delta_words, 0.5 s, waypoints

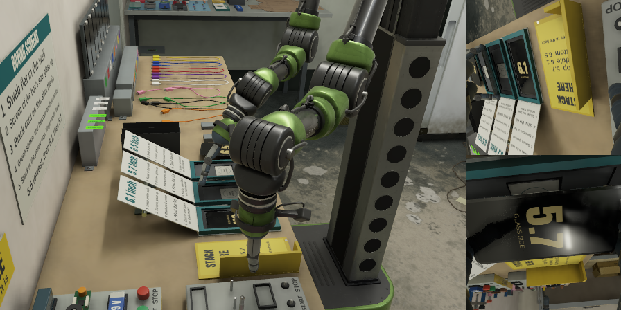R 27 608 940, 10 83 -54, 99 -2 16, 126, tips 0 -78 144, 12 77 145, -12 77 145. L 76 521 647, 14 77 63, -18 64 -75, 126, tips 0 75 145, 12 -74 147, -12 -74 147. Base. Camera 1463, 2 50 87, 100 -5 0

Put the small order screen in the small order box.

R left 4 down 20 away 1 tipaway 1 ccw 1 close 3t500506503i500494502m500494502 L tipaway 0 B500500500
